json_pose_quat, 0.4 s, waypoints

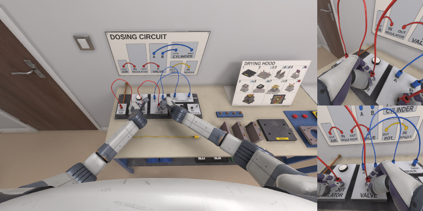R 604 -5 67, 23 63 -74, 96 -26 8, 1, tips 16 37 124, 16 59 126, 7 45 63, -10 43 56, -22 42 51. L 600 105 67, 55 -38 -74, -58 -82 -1, 1, tips 15 -36 124, 16 -59 126, 7 -45 63, -11 -43 56, -22 -42 51. Base. Head 0 55. Camera 119 0 755, 58 0 -82, 0 -100 0
{"right": {"position": [0.604, -0.005, 0.067], "rotation": [0.189, -0.733, -0.578, -0.305], "gripper": 0.001, "thumb": [0.016, 0.037, 0.124], "index": [0.016, 0.059, 0.126], "middle": [0.007, 0.045, 0.063], "ring": [-0.010, 0.043, 0.056], "little": [-0.022, 0.042, 0.051]}, "left": {"position": [0.600, 0.105, 0.067], "rotation": [0.104, 0.889, -0.283, 0.344], "gripper": 0.001, "thumb": [0.015, -0.036, 0.124], "index": [0.016, -0.059, 0.126], "middle": [0.007, -0.045, 0.063], "ring": [-0.011, -0.043, 0.056], "little": [-0.022, -0.042, 0.051]}, "base": [0.000, 0.000, 0.000], "head": [0.000, 0.959]}

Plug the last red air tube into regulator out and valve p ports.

{"right": {"position": [0.599, -0.004, 0.049], "rotation": [0.191, -0.736, -0.578, -0.298], "gripper": 0.000, "thumb": [0.020, 0.070, 0.107], "index": [0.023, 0.023, 0.107]}, "left": {"position": [0.598, 0.102, 0.049], "rotation": [0.107, 0.892, -0.283, 0.336], "gripper": 0.000, "thumb": [0.019, -0.069, 0.107], "index": [0.023, -0.023, 0.106], "middle": [0.007, -0.046, 0.064]}}
